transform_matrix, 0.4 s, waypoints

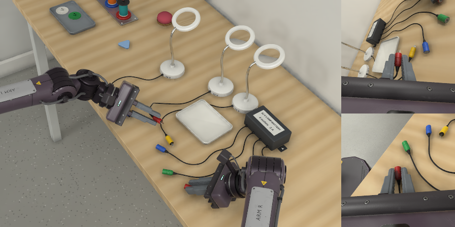R 547 -289 19, 4 80 -60, 100 -5 0, 13. L 689 -125 68, 16 -90 -41, -66 21 -72, 13. Camera -186 -461 1106, 64 21 -74, 36 -93 4
right matrix: 0.036 0.999 0.041 0.547 0.596 -0.054 0.801 -0.289 0.802 -0.004 -0.597 0.019; gripper: 0.013
left matrix: -0.732 -0.662 0.158 0.689 -0.383 0.209 -0.900 -0.125 0.563 -0.719 -0.407 0.068; gripper: 0.013

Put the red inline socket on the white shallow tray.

right matrix: 0.169 0.985 0.046 0.578 0.565 -0.135 0.814 -0.275 0.808 -0.111 -0.579 0.061; gripper: 0.000
left matrix: -0.821 -0.539 0.190 0.692 -0.333 0.181 -0.926 -0.132 0.465 -0.823 -0.328 0.070; gripper: 0.000
